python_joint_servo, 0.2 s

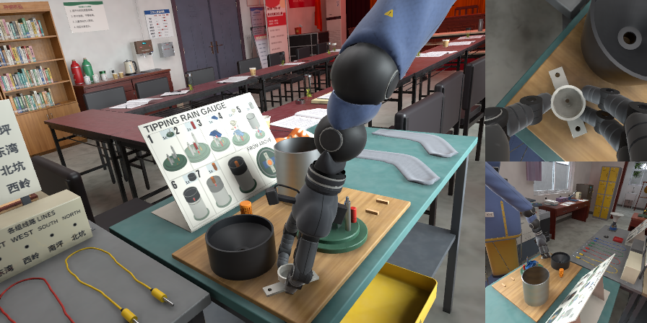R joints 129 -9 -123 117 -29 2 -121, 542 303 42, 14 32 -94, 91 -41 0, 34, tips 0 -28 176, 15 29 178, -15 28 177. Torso joints 543. Camera 62 497 456, 90 -25 -35, -30 -94 -12
arm.servo_j([2.245, -0.155, -2.142, 2.036, -0.505, 0.031, -2.117])
arm.gripper.move(0.034)
arm.move_thumb(0.000, -0.028, 0.176)
arm.move_index(0.015, 0.029, 0.178)
arm.move_middle(-0.015, 0.028, 0.177)
torso.move(0.543)

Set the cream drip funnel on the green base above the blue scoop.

arm.servo_j([2.270, -0.140, -2.121, 2.043, -0.521, 0.052, -2.084])
arm.gripper.move(0.020)
arm.move_thumb(0.000, -0.014, 0.172)
arm.move_index(0.015, 0.017, 0.175)
arm.move_middle(-0.015, 0.017, 0.175)
